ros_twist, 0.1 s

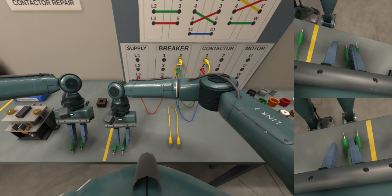R 329 95 43, -50 -2 -87, -3 100 0, 26. L 324 251 77, -50 -2 -87, -4 100 0, 26. Base. Head 0 44. Camera 111 0 494, 72 0 -69, 0 -100 0

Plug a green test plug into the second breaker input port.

right_twist: {linear: {x: -0.008, y: 0.005, z: -0.073}, angular: {x: 0.00, y: 0.00, z: -0.14}}
right_gripper: {position: 0.026}
left_twist: {linear: {x: 0.000, y: 0.000, z: 0.000}, angular: {x: 0.00, y: 0.00, z: 0.00}}
left_gripper: {position: 0.026}
cmd_vel: {linear: {x: 0.000, y: 0.000}, angular: {z: 0.00}}
head: {pan: 0.00, tilt: 0.00}
